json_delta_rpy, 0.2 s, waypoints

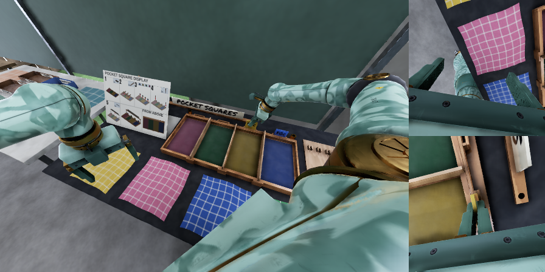R 434 -574 870, 28 19 -94, 56 -83 0, 5. L 440 52 1032, 0 0 -100, 0 -100 0, 110. Base. Head -35 48. Camera 125 -46 1387, 55 -38 -74, -58 -82 0

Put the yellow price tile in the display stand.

{"right": {"position": {"x": 0.1, "y": 0.1, "z": -5.2}, "grip": 0.00}, "left": {"position": {"x": -0.2, "y": 0.0, "z": 0.0}}, "base": {"forward": 0.1, "left": 0.0, "turn_left": 0.0}}
